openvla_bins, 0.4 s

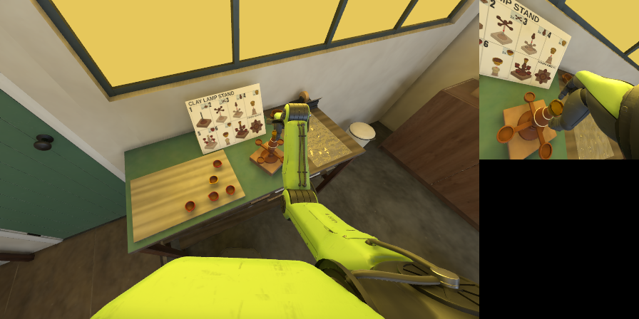R 170 -124 740, 0 56 83, 2 -83 56, 32, tips 15 15 125, 15 80 126, 6 43 74, -10 41 66. Base. Camera 1585, 0 -56 -83

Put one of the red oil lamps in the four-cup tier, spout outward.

128 127 126 128 128 128 106 128 128 128 128 128 128 128 128 128 128 128 128 128 128 128
